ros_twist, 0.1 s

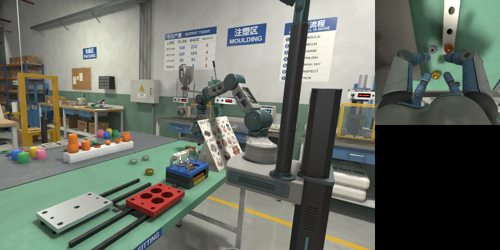R 544 -291 920, 0 -2 -100, 71 -71 1, 52, tips 0 -35 157, 35 0 157, 0 36 157, -35 0 158. Base. Camera -150 972 1207, 53 -83 -15, -84 -54 5

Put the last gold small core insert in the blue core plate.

twist: {linear: {x: -0.006, y: -0.233, z: -0.018}, angular: {x: 0.00, y: 0.00, z: 0.00}}
gripper: {position: 0.052}
thumb: {thumb_x: 0.000, thumb_y: 0.000, thumb_z: 0.000}
index: {index_x: 0.000, index_y: 0.000, index_z: 0.000}
middle: {middle_x: 0.000, middle_y: 0.000, middle_z: 0.000}
ring: {ring_x: 0.000, ring_y: 0.000, ring_z: 0.000}
cmd_vel: {linear: {x: 0.000, y: 0.000}, angular: {z: 0.00}}
